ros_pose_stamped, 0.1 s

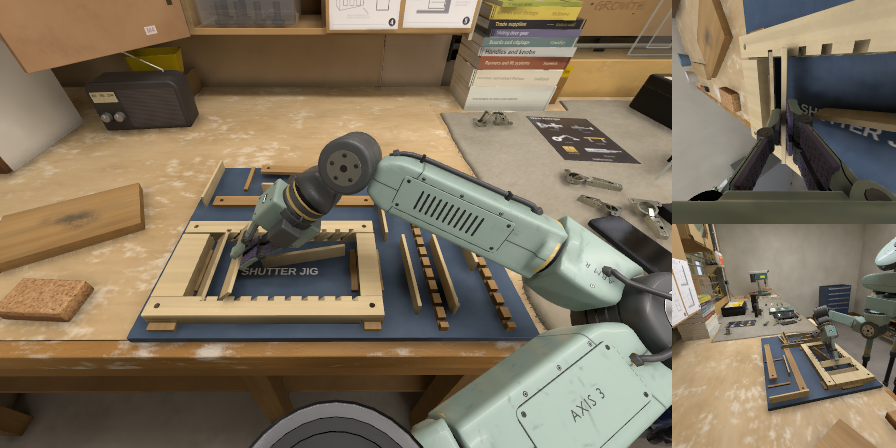R 549 155 66, 0 71 -70, 0 -70 -71, 5. Base. Head 0 44. Camera 238 0 432, 72 0 -69, 0 -100 0
pose: {position: {x: 0.5487, y: 0.1551, z: 0.0663}, orientation: {x: -0.923, y: -0.002, z: 0.000, w: 0.384}}
gripper: {position: 0.0051}
base: {forward: 0.0000, left: 0.0000, turn_left: 0.000}
head: {pan: 0.001, tilt: 0.767}

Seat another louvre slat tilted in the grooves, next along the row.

pose: {position: {x: 0.5488, y: 0.1591, z: 0.0612}, orientation: {x: -0.924, y: -0.003, z: 0.000, w: 0.383}}
gripper: {position: 0.0000}
head: {pan: 0.002, tilt: 0.767}
